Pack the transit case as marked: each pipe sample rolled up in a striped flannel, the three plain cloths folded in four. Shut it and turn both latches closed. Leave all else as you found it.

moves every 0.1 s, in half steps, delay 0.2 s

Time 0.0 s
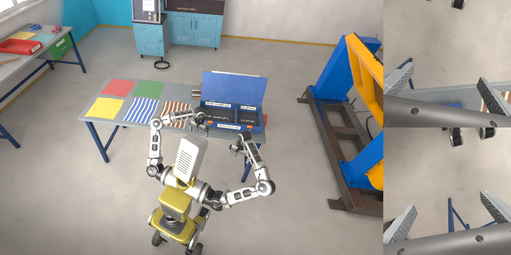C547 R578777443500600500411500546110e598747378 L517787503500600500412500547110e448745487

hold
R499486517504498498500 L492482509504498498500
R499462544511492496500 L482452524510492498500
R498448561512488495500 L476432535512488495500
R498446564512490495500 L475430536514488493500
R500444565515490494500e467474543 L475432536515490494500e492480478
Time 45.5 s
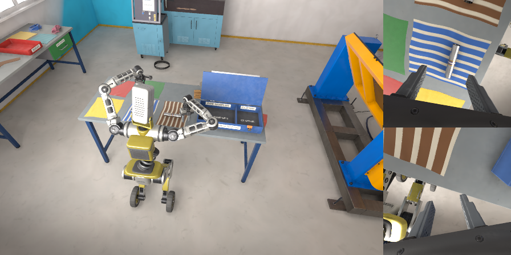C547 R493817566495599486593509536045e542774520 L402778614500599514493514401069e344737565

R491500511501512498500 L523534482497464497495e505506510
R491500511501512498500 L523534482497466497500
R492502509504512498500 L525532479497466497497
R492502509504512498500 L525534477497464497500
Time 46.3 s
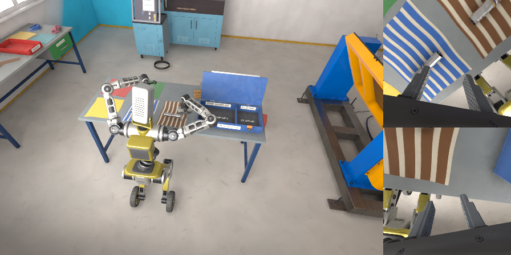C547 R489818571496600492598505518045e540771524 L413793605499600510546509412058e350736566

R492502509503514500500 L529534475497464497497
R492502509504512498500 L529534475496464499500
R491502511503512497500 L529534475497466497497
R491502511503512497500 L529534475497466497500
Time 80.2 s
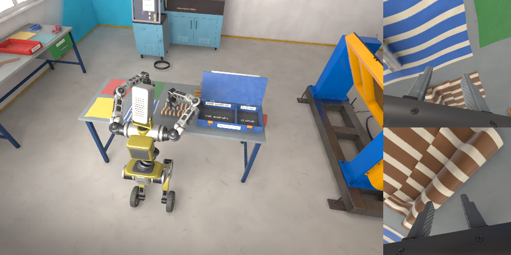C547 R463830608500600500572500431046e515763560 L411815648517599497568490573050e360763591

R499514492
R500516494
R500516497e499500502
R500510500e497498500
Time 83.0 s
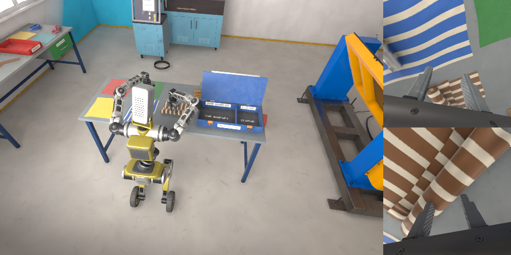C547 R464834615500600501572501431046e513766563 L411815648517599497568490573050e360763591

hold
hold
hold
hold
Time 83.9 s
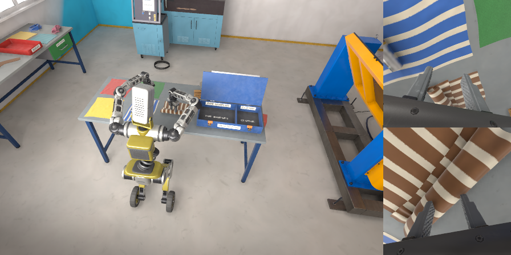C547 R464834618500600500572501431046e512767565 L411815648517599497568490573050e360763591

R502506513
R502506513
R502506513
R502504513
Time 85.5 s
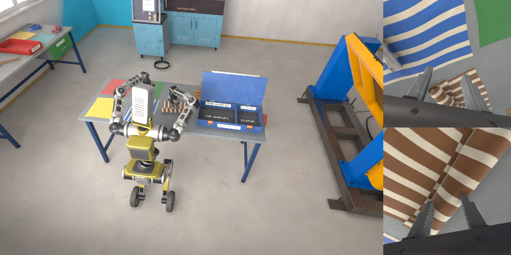C547 R465834625500600500572500431046e508768568 L411815648517599497568490573050e360763591

R504508511
R504506511
R504506511
hold
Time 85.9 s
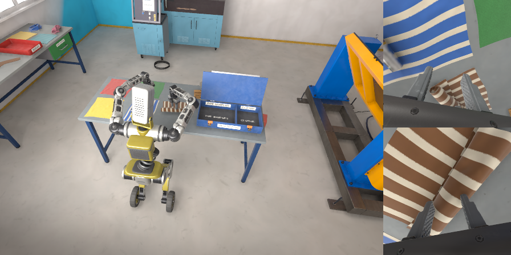C547 R466834627500600500572500431046e506769569 L411815648517599497568490573050e360763591

hold
hold
hold
R503508505
R504508508
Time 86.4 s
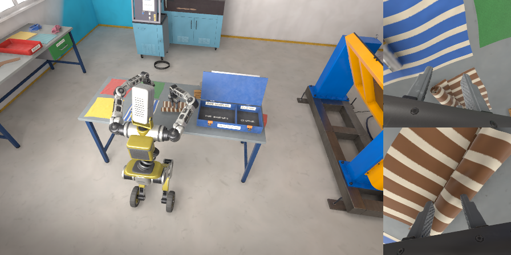C547 R466834628500600500572500431046e506769570 L411815648517599497568490573050e360763591

R504508511
R504508514
hold
hold
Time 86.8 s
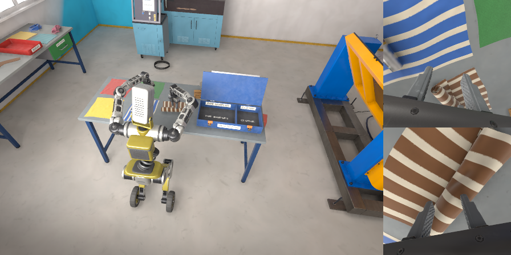C547 R466834630500600500572500431046e505770571 L411815648517599497568490573050e360763591

hold
hold
R502502501
hold
R502502501502498501500
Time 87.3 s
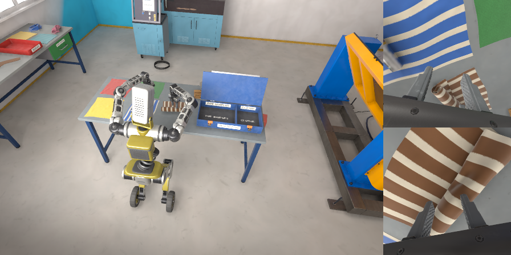C547 R466833631500600500572500431046e505770571 L411815648517599497568490573050e360763591

R502498501
R502492501
R500486500
R493484489
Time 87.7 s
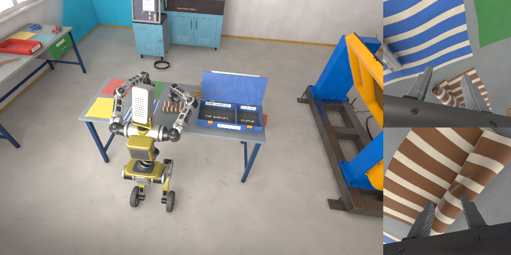C547 R466833631500600500573500432046e505770570 L411815648517599497568490573050e360763591

R487486478
R482490469
R477496465
R479500466
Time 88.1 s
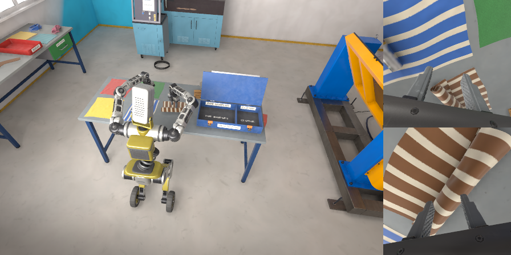C547 R464830627500600500573501432046e506767569 L411815648517599497568490573050e360763591

R483502470
R491502482
R498500493
hold
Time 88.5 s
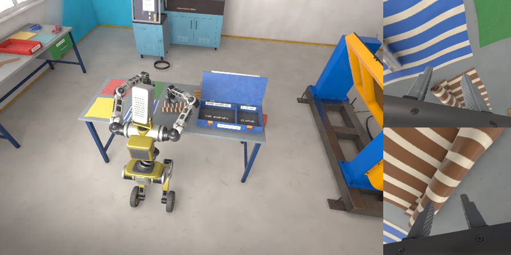C547 R460830621500600501573501432046e508766567 L411815648517599497568490573050e360763591

hold
R508502496500494500500
R518504494498488499500
R518508494498488499500
R511510496500490500500
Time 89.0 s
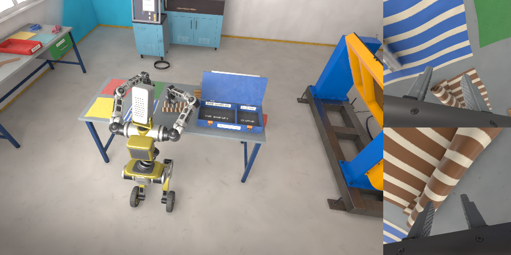C547 R461830620500600500575500434046e509766566 L411815648517599497568490573050e360763591

R504514498500494500500
R501516498
R500512500
hold
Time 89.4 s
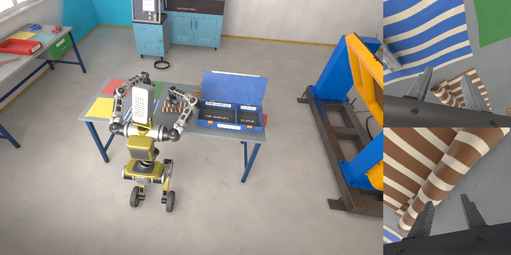C547 R464833619500600500579500439046e511768566 L411815648517599497568490573050e360763591

hold
R500502500
R500504500
hold
R500506500
hold
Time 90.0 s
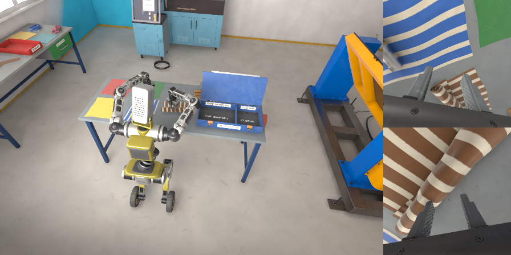C547 R464834619500600500579500439046e511768566 L411815648517599497568490573050e360763591

R502506504
R501506511
R501506514
R500506513
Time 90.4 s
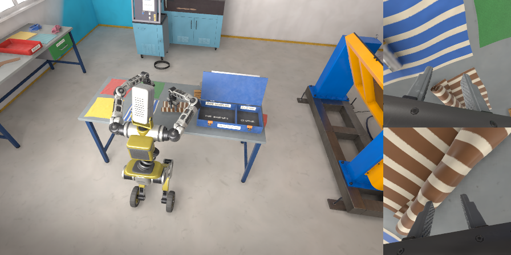C547 R464834621500600501579501439046e510768566 L411815648517599497568490573050e360763591

R501506511
R501506511
R500506513
R501506514
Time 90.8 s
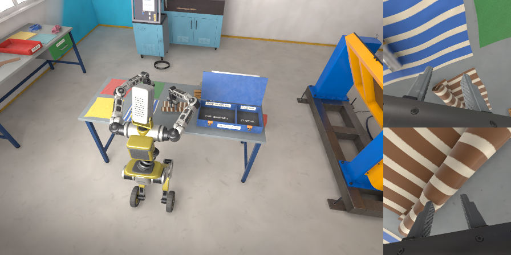C547 R464834624500600500579500439046e509769568 L411815648517599497568490573050e360763591

R501508514
R500506513
R501506511
R501506511
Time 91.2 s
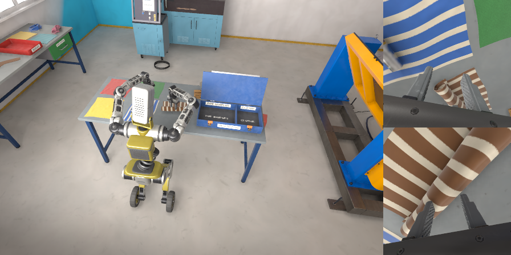C547 R464834627500600500579501438046e507770569 L411815648517599497568490573050e360763591

R501506514
R501506514
R500508513
R500508513
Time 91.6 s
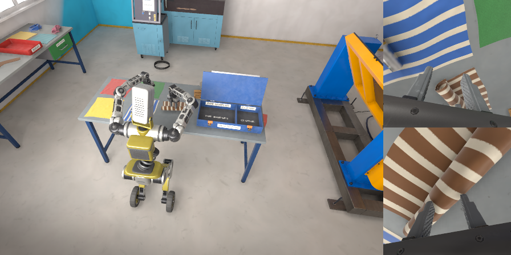C547 R464834630500600500579500439046e505771571 L411815648517599497568490573050e360763591

R501506511
R501504511
R500504513
R501504514
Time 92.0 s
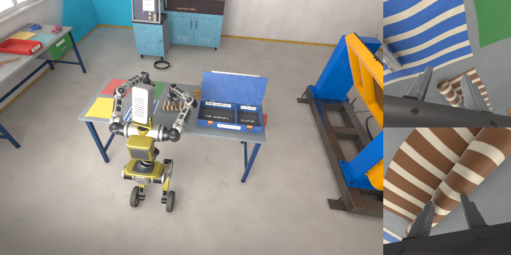C547 R464834632500600500579500439046e503772572 L411815648517599497568490573050e360763591

R501506514
R500506513
R500506513
R500506513
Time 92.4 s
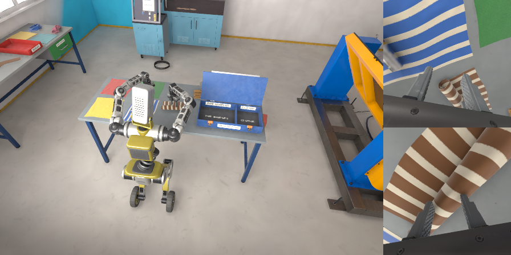C547 R464834635500600500579500438046e501773574 L411815648517599497568490573050e360763591

R500506516
R500508516
R500506513
R500506513
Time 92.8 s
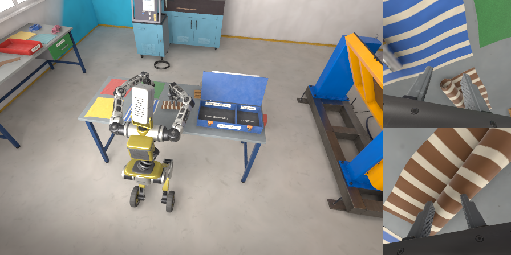C547 R464834638500600500579500438046e498774575 L411815648517599497568490573050e360763591

R500506513
R500506513
R500506516
R498506514
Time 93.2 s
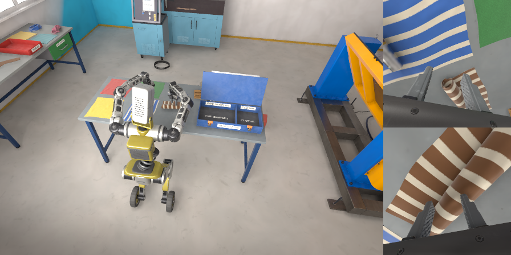C547 R464834641500600500579499438046e495775577 L411815648517599497568490573050e360763591

R499506507
R500506503
hold
hold
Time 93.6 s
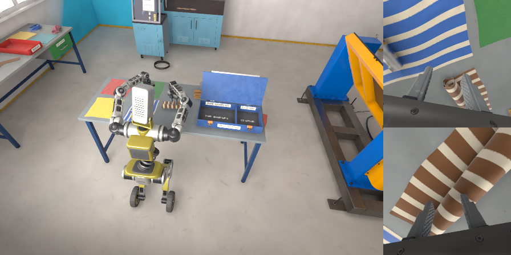C547 R464834643500600500579499439046e494776577 L411815648517599497568490573050e360763591

R500502500
hold
R499500502
R499496502
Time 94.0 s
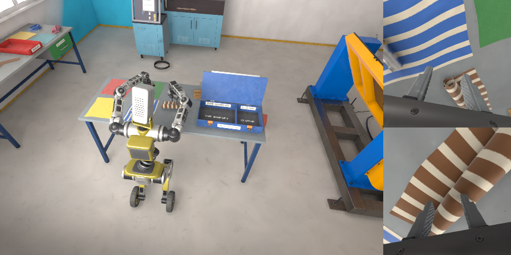C547 R464834643500600499579499439046e494776577 L411815648517599497568490573050e360763591

R500490500
R501484498
R499486489
R499488476502498501500
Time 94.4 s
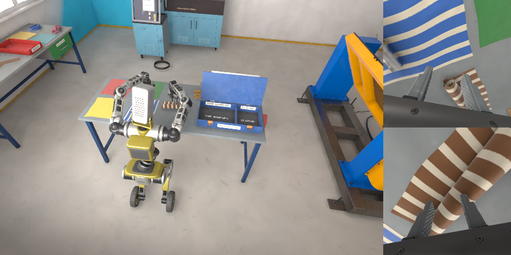C547 R464832643500600500579500439046e494775577 L411815648517599497568490573050e360763591

R500492466
R501498459
R499500457
R500500463
